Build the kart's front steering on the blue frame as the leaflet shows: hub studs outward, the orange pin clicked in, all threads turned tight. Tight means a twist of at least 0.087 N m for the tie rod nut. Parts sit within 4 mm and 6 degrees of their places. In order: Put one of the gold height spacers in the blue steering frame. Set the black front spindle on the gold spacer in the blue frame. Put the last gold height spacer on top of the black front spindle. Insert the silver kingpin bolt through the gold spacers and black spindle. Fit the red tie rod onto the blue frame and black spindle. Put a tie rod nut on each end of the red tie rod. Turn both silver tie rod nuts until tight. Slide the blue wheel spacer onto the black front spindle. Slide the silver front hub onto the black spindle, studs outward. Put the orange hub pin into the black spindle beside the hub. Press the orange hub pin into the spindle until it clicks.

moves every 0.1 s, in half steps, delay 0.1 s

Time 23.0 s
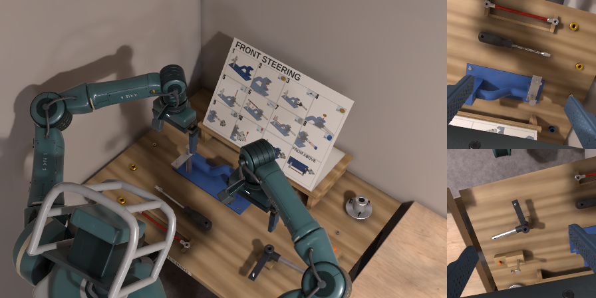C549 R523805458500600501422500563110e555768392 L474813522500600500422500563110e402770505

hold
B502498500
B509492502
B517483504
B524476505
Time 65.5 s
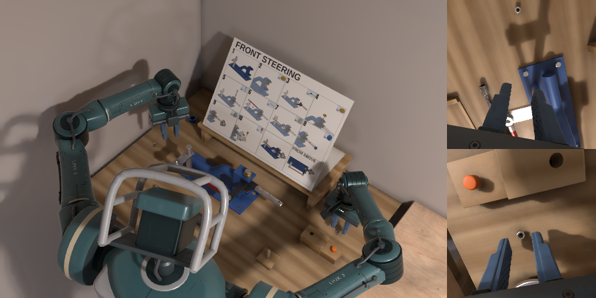C549 R593879499500600501422499563026e595803426 L465852562501600498585500552026e408796513

L463546545501398502500
L467554541502398501500
L469558536501398502500
L471560534501398502500
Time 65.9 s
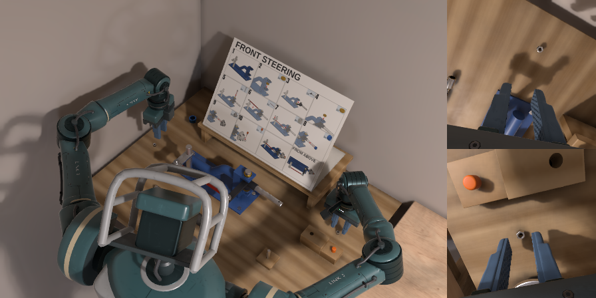C549 R593879499500600501422499563026e596802426 L458861571500600499535501594026e409800514

L472560531502402501500
L476558526502426499500
L484558517500464500500
L492546509
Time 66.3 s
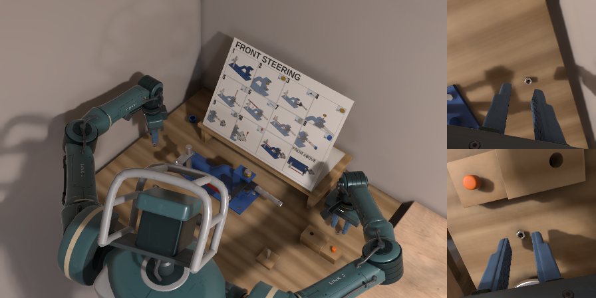C549 R593879499500600501422499563026e596802426 L452874577500600499467501595026e412806515

L497522503
hold
hold
hold
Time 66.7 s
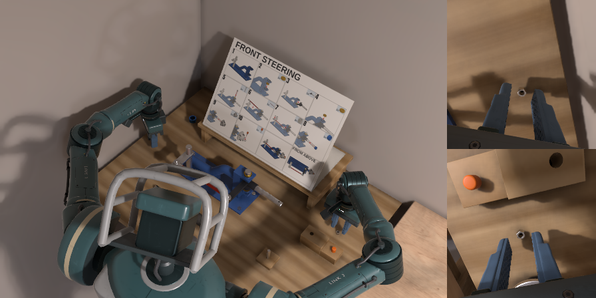C549 R593879499500600501422499563026e596802426 L451880579500600499464501593026e414810515

R499504498500476500500 L506510505502482499500
R499508498500450500500 L511520507502466499500
R499512498500436500500 L510528505500474500500
R499514498500436500500 L505530503
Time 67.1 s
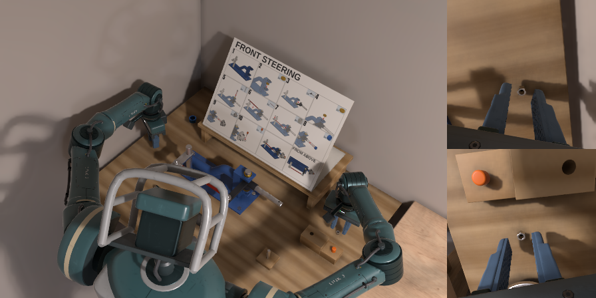C549 R593880499500600501412499548026e596803426 L452882579501600499453501588026e416811516

R499522498500458500500 L500522500500498500500
R500528500500484500474 L500510500500500500474
R501522502500496500500
hold
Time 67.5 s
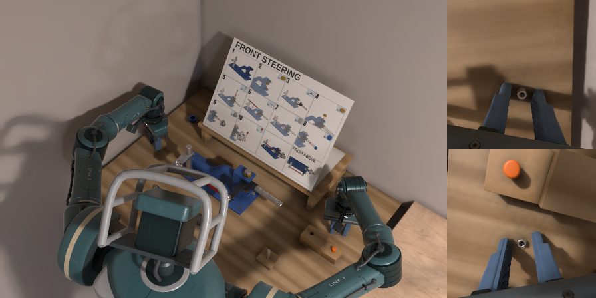C549 R593884498500600501402500518025e596806426 L453885580501600500449501586025e418813516

hold
hold
hold
R497498503 L499504498
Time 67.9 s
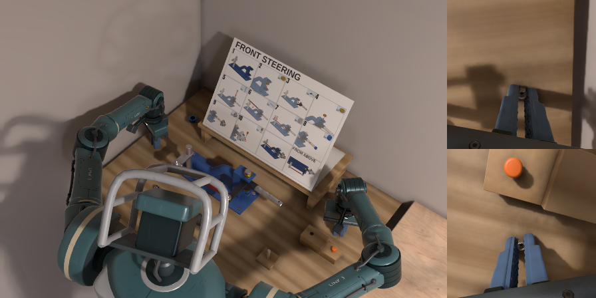C549 R593885498500600501402500518009e596807427 L453885580501600500449501586009e418813516

R490474503500500500500 L504482493
R479444506500498500500 L509454483498506501500
R453428512500492500500e492460509 L526436461500530500500
R426432518500484500500e482458522 L540442438500552500500e458452492
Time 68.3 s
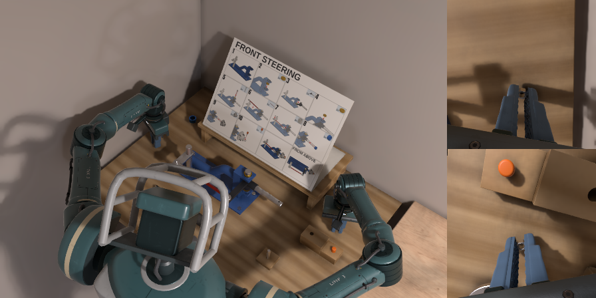C549 R591879499500600501402500517009e596804426 L454881578501600499450501587009e415810516

R413434524499480498500 L548446425500562500500
R411436525500480500500 L550446422498560501500
R407438524500478500500 L551444420498542499500
R406444522500480500500 L548446423499518498500
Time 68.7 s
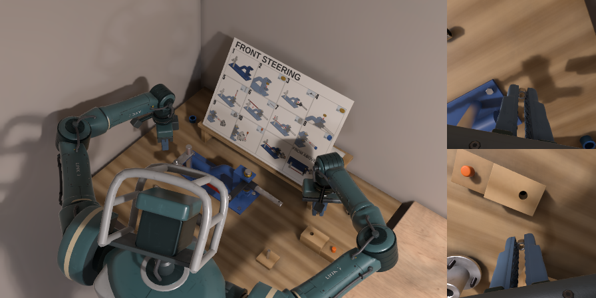C549 R573864504500600501400500504009e591795432 L463868563500600500490500599009e408801514

R400454522500480500500 L550446424500506500500
R396466521498480501500e451480546 L547452427
R391478520498480501500e445482548 L537474443
R389488521500480500500e443490546 L524494463
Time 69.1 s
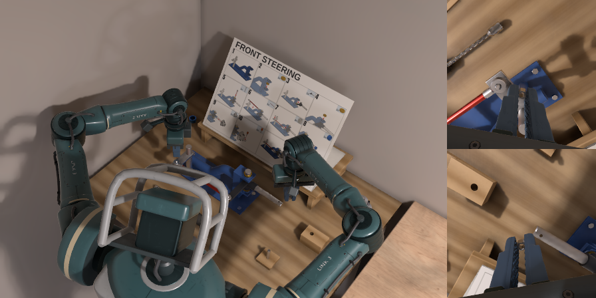C549 R552854508500600501401501489009e582790440 L473857547500600500498500600009e406795513

R389496519502480499500e441496545 L513502481
R389500519501480502500e436500544
R391500518501480502500
R398504516500482500500 L498502501
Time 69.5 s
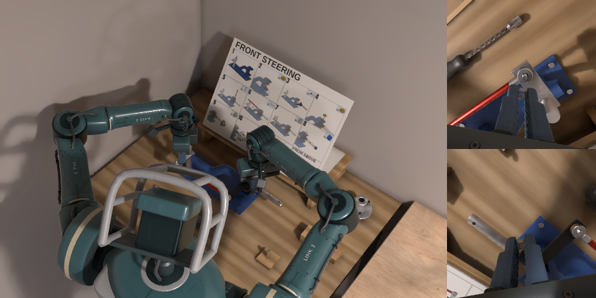C549 R527853513500600501404501474009e569789451 L477856541500600500498500600009e407794513

R424512510500488500500
R450520507
R478516504501498502500
hold
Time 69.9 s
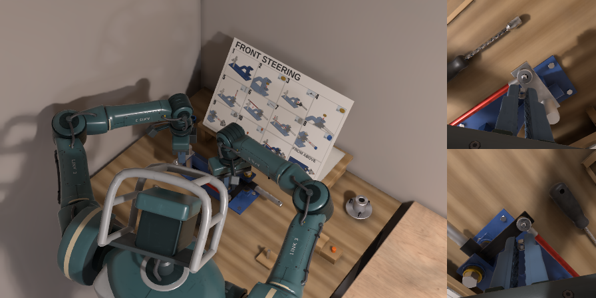C549 R510855515500600500406500465009e557791457 L477856541500600499498501600009e407794513

R500500500
hold
R499500498
R504504486 L491500498
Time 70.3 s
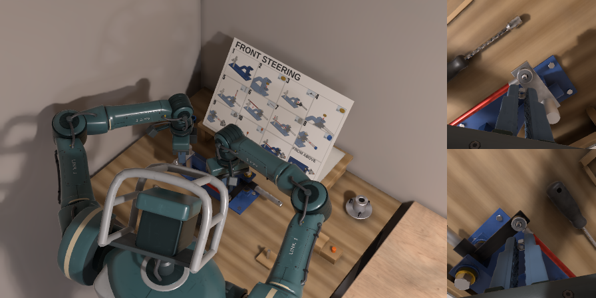C549 R509856515500600501407500464009e557792457 L477856541500600499498501600009e407794513

R510506476501498498500 L481502499498500499500
R508504477 L481502499
R504502486 L487502500
R503504495 L494504500
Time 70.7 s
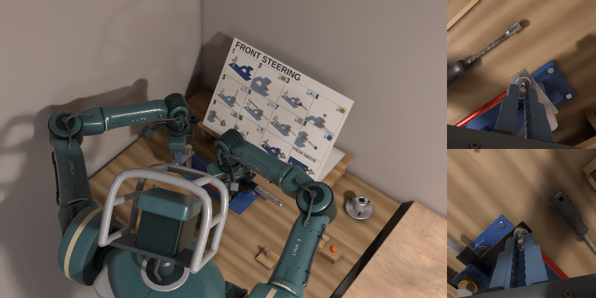C549 R510857512501600502407501463009e560791456 L474857541501600498498502600009e404795512

R501508498 L498508499
R500510500 L500510500
R500510500 L500510500
hold
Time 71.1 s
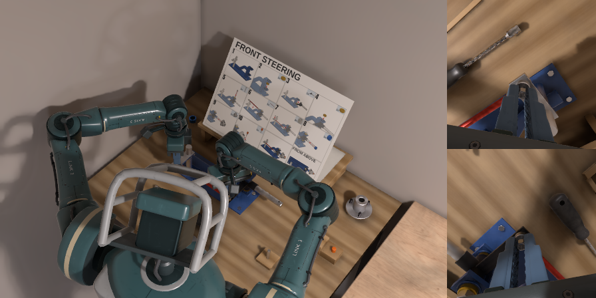C549 R511858511501600501407501464009e561791456 L473858541501600499498501600009e404795512

hold
R500502500498548501500 L499504498500548500500
R500502500498596501500 L499504498500598500500
R500502500500614500500e493482498 L499504498500618500500e498504501
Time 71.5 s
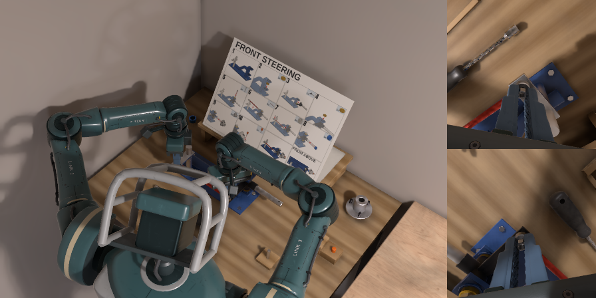C549 R511859511501600501403501476009e560791456 L473858541500600499511501599009e404795512

R500502500500616500500 L498504499500618500500
R500502500500616500500 L498504499499620498500
R500502500500616500500 L498504499498620501500
R500502500500614500500e489480499 L498504499500618500500
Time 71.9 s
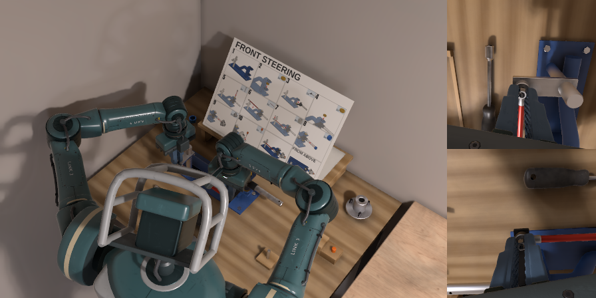C549 R511859511500600501418499558009e559788456 L473858541501600499583500555009e403797512

R500502500498616501500 L498504501500618500500
R500502500498614501500 L498504501498618499500e500502500
R500502500499616498500 L498504501498620501500
R500502500499616498500e483478499 L498506501500620500500
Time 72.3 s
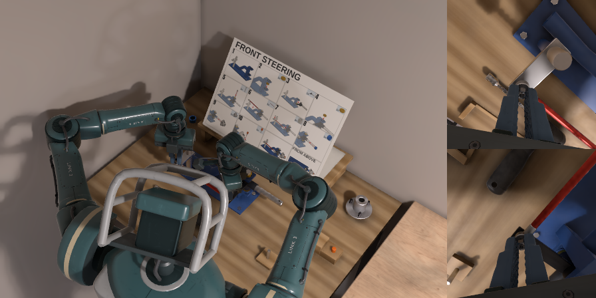C549 R511859511500600501489499599009e557784455 L472858541500600499596499472009e403798512

R500502500500614500500 L499506502499618498500
R500502500500614500500 L499506502499616498500
R500502500498616501500e480478498 L499506502500618500500
R500502500498616501500 L501506502500620500500
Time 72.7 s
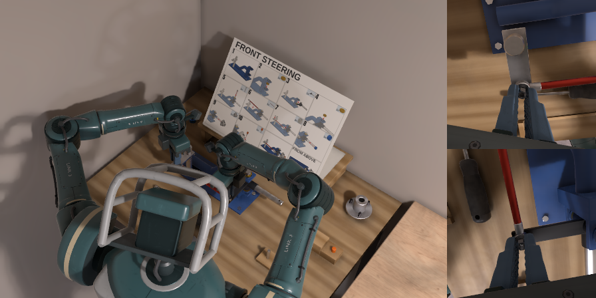C549 R511859511501600502568498573009e554780455 L472858541501600499541499409009e402799512

R500502500500614500500 L501506502498618501500
R500502500500614500500 L501506502498618501500e500502500
R500502500500616500500 L501506502500620500500
R500502500500616500500e487490498 L502506501499620498500
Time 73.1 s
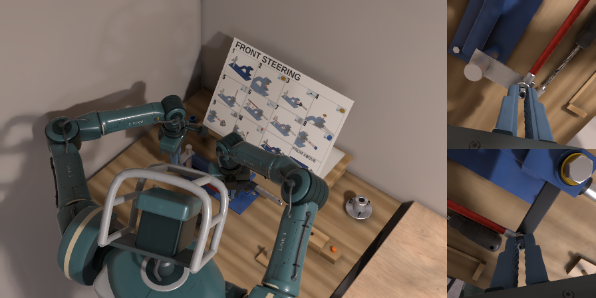C549 R511859511501600501600499496009e550775454 L472858542500600499456499410009e402800512

R500502500500616500500e502502499 L502506501498620501500
R500502500498616501500 L502506499498618501500
R500502500498616501500e500502500 L502506499500618500500
R500502500500614500500e506506500 L502506499499618498500
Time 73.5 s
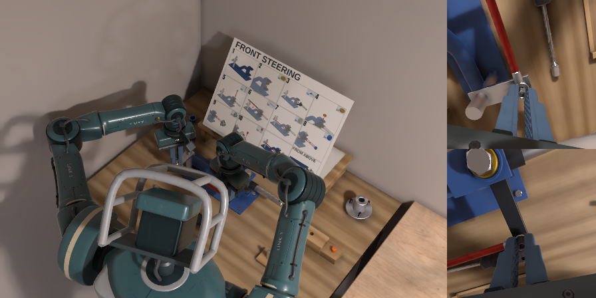C549 R511859511500600501562500421009e548773454 L472858542500600499403500477009e403801512

R502502499500616500500 L502506499498620501500
R501502498500616500500 L501506498498620501500
R500504500499606498510 L501506498500610500510e500500500
R500502500498568501508e487494500 L499506498500572500508
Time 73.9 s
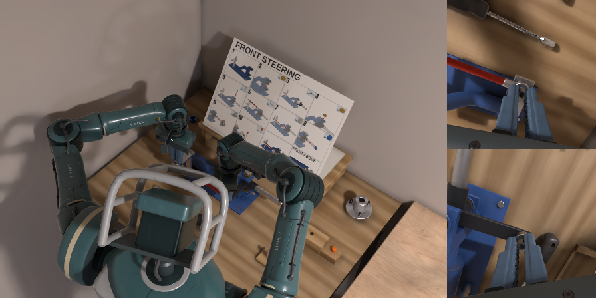C549 R511859511500600502482502402009e547771453 L473858542500600499419501559009e403802512

R501500502500524500500
hold
hold
hold
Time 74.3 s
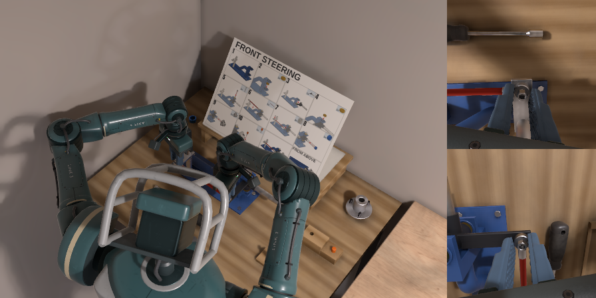C549 R511859511500600501453501412017e545770453 L473859541500600499442501581019e403802512

hold
hold
R499500498498452501500 L500500500500452500500
R499500498498402501500 L500500500500404500500
R500500500500386500500 L500500500500386500500
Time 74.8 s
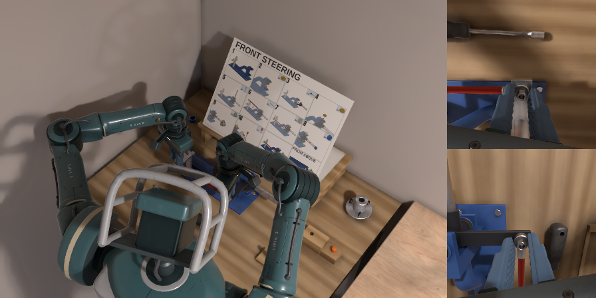C549 R511859511501600501466501406017e546771453 L473859541500600499431501572017e403802512

R501500502500384500500 L500500500500384500500e498492499
R498500501500382500500 L500500500500382500500
R500500500500382500500 L500500500500382500500
R500502500500382500500 L500502500500382500500
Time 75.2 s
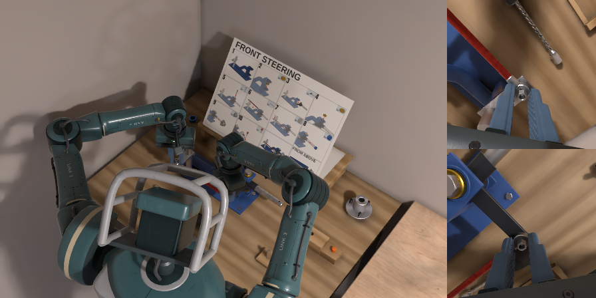C549 R511859511501600501549500413017e551776454 L473859542501600499400500496017e403801512

R500502500500382500500 L500500500500382500500e504494501
R500500500500382500500 L499500498498382501500
R500500500500384500500 L499500498498382501500
R498500501500382500500e509516503 L500500500501382502500
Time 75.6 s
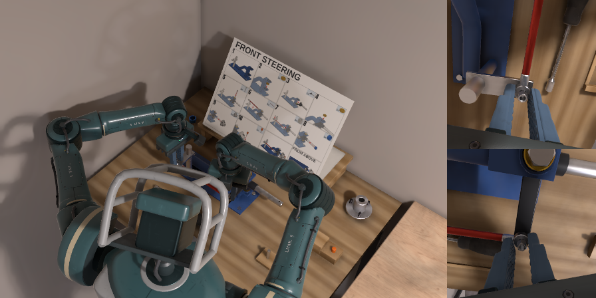C549 R511859511501600501598500482017e556782455 L473859541501600499440499420017e403800512

R498500501498382501500 L500502500501384502500
R500500500498384501500 L500500500500384500500
R502500499500384500500 L500502500500382500500e498494499
R500500500500384500500 L500500500501384502500
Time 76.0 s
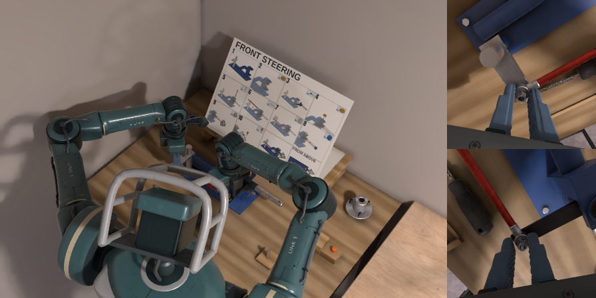C549 R511859511500600501577499564017e558786455 L473859541501600499523498403017e403800512

R500500500500382500500 L500500500501384502500
R498502501500384500500 L500500500500384500500e499492498
R500500500500384500500e504512501 L500502500500382500500
R500500500500382500500 L500502500501382502500
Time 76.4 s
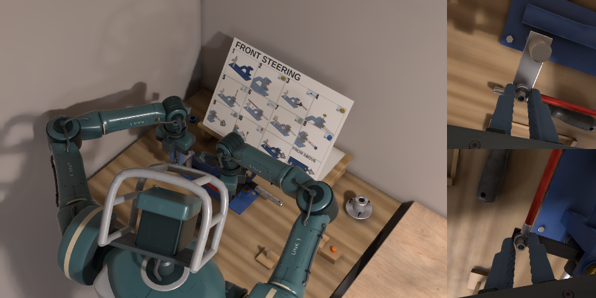C549 R511859511501600501501499600017e560790456 L473859541500600499589499454017e403798512

R500500500500382500500 L500502500501382502500
R500502500498384501500 L498502501500384500500
R500500500498382501500 L498502501500382500500
R500500500500384500500e501506502 L498502501498384501500e502490499
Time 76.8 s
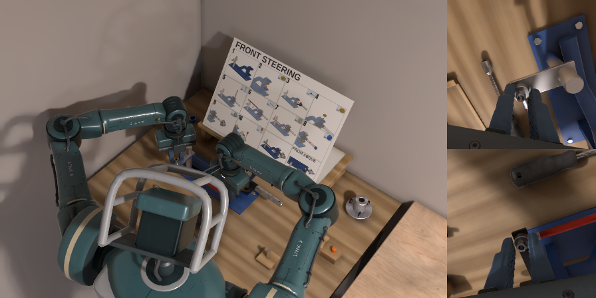C549 R511859511500600501424499565017e561793456 L473859541501600499592500539017e403797512

R498500501500390500483 L499502498498390501483
R498500501500430500500 L500502500501430502500
hold
R500500500 L500502500500496500500
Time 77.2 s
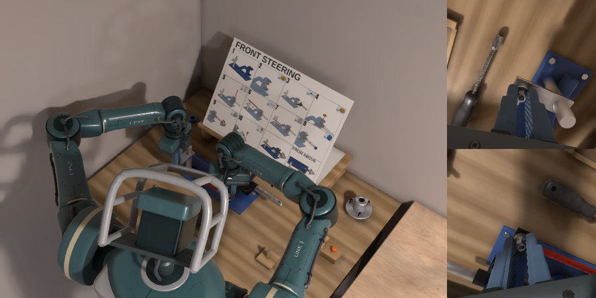C549 R511859511500600501400500498011e561795456 L472859541500600499543501590010e403796512

hold
hold
R500500500500548500500 L500502500500550500500
R500500500500596500500 L500502500500598500500
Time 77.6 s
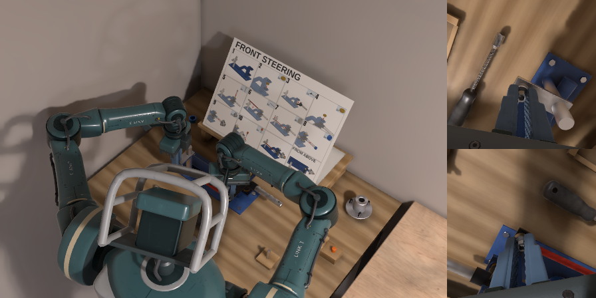C549 R511859511500600501400500496009e561795456 L472859541500600499541501591010e403796512

R500500500499616498500 L498502501500618500500
R501500502499616498500 L498502501499616498500
R501500502502616499500e495480497 L498502501499618498500
R502500499502616499500 L500502500500618500500e500502500
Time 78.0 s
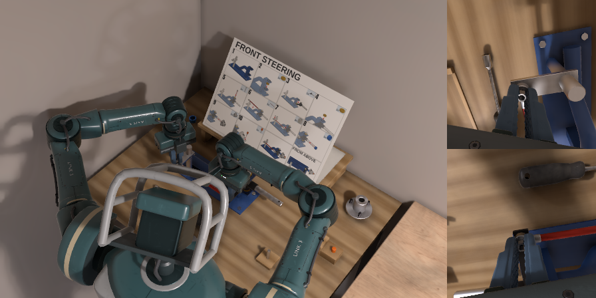C549 R510859511500600501427500568009e561793456 L472859541501600499594500535009e403798512

R502500499499616498500 L500502500500618500500
R500502500499616498500 L500502500500616500500
R500502500500618500500 L500502500499618498500
R500500500500618500500 L500502500499618498500e502502501
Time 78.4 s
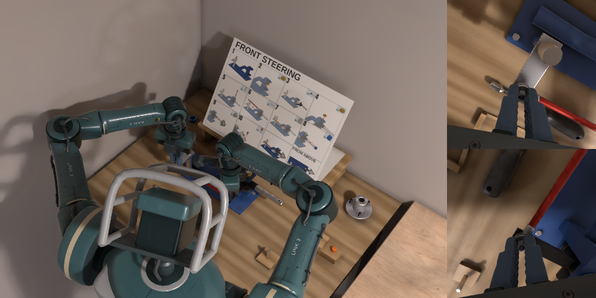C549 R511859511500600501504499600009e559790456 L472859541500600499587500451009e403799512

R500500500500618500500 L500504500498618499500
R500502500500618500500 L500504500499618498500
R500502500500616500500 L500504500499616498500
R500502500498616501500e485476498 L500504500500616500500
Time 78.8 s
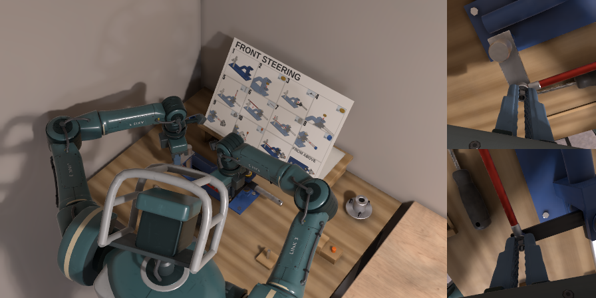C549 R511859511500600502580499561009e558786455 L472859541500600499518499402009e403800512

R499502498498618501500 L500504500500618500500
R499502498500618500500 L500504500498618499500
R499502498500618500500 L500504500498620499500e500502500
R499502498498616501500 L500504500499620498500
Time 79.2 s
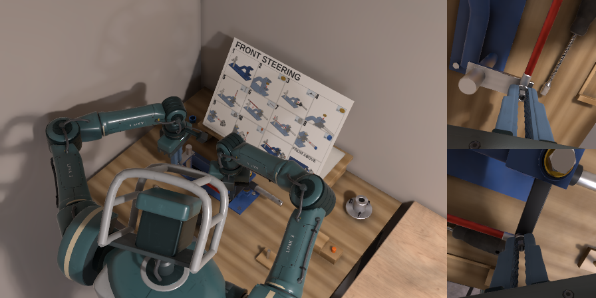C549 R511859511500600502598500479009e556781455 L472859541500600499437499422009e403801512

R498502499498616501500 L499504498499618498500
R498502499498618499500 L499504498498618501500
R498502499498616499500 L499504498498618501500
R499502498500616500500 L499504498498618499500e500500500
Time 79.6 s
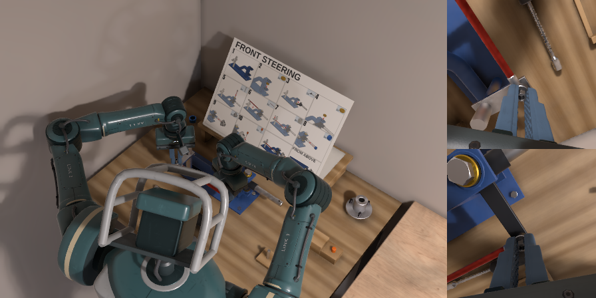C549 R511859511500600501546501411009e552777454 L472859541500600499400500499009e403802512

R500502500500618500500 L499504498499618498500
R500502500500608500510 L499504498500608500510
R500502500500566500508 L499504498498568501508
R500500500500526500500
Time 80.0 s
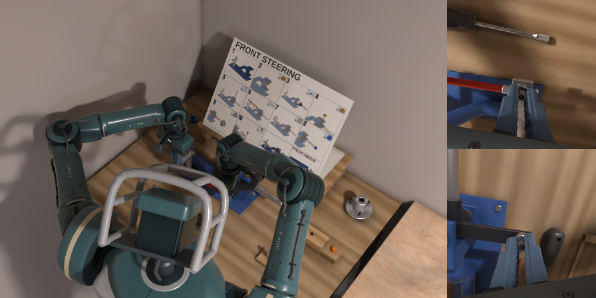C549 R511859511500600501464501407012e547772453 L472859541500600500433501575010e403802512

hold
L499504502
hold
hold
R501502502498450499500 L499504502500452500500
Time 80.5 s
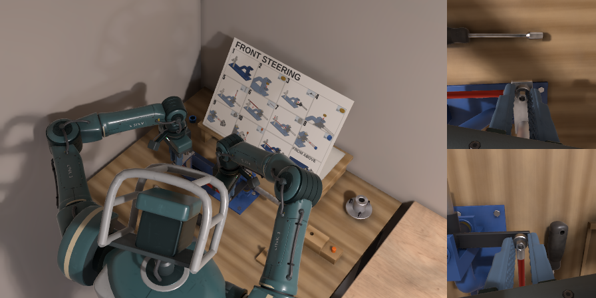C549 R511859511500600502454501411017e546771453 L472859541500600499443501582017e403802512

R501502502498402499500 L499504502500402500500
R501500502500386500500 L498504501501382502500e498494499
R498500501501382502500 L498504501501380502500
R498500499500384500500 L500504500500382500500
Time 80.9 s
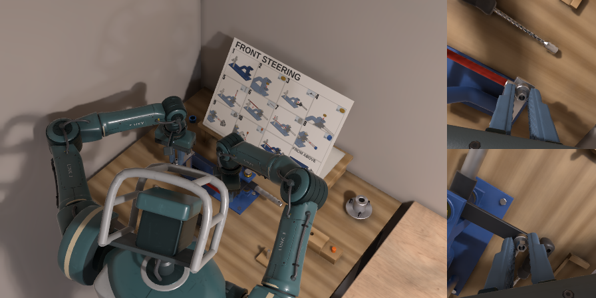C549 R511859511501600501519501402017e550775454 L472859541500600499404500529017e403802512

R498500501500382500500e515520502 L500504500500380500500
R500500500500384500500 L499504498498382501500e504492501
R500500500500382500500 L499504498498380501500
R500500500500382500500 L501504498500380500500
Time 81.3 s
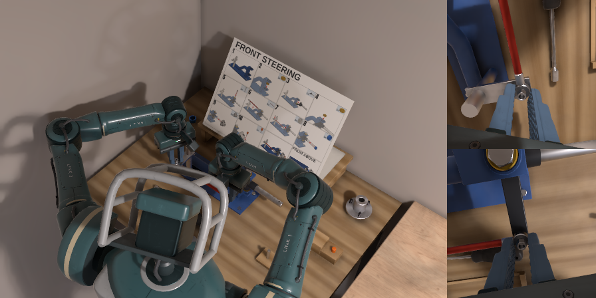C549 R511859511500600501593500462017e555781455 L472859541500600499424499436017e403800512

R501500502500384500500 L501504498500382500500
R501500502500382500500 L501504498500382500500
R500500500500382500500 L502502499500382500500e504492501
R500500500500384500500 L502502499500384500500
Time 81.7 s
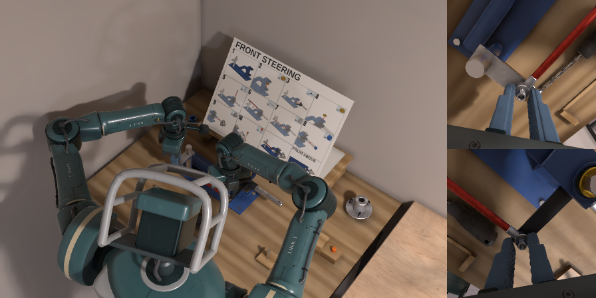C549 R511859511500600501593499536017e557785455 L472859541500600499489499401017e403800512

R500502500499382498500e505514503 L502502499500382500500
R500500500500382500500 L500502500500382500500
R498500501498384501500 L500502500500384500500
R500500500498384501500 L501502502500382500500
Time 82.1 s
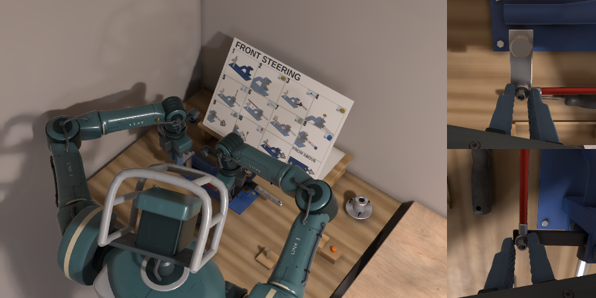C549 R511859511500600501532499595017e559788456 L472859541500600499569499428017e403799512

R501500502500382500500 L501502502500382500500e502492499
R501500502500382500500e504508499 L501502502501382502500
R500502500500384500500 L500502500501384502500
R500500500500382500500 L499502502500382500500
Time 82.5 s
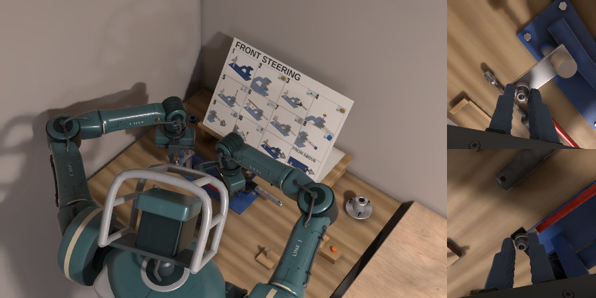C549 R511859511500600501448499585017e560792456 L473859541500600499600500507017e403798512

R500500500500384500500 L499502502500384500500
R500500500499382498500 L498502501498382501500e502490499
R500502500499390498483 L498502501499390502483
R498500501500432500500 L498502501501432502500
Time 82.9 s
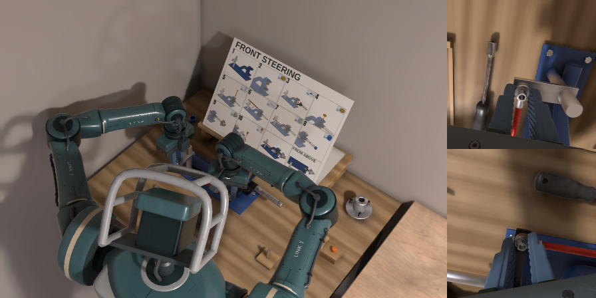C549 R511859511501600501401501516017e561795456 L472859541501600499560501580017e403797512

R501500502500474500500 L500502500500474500500
hold
R500500500
hold
hold
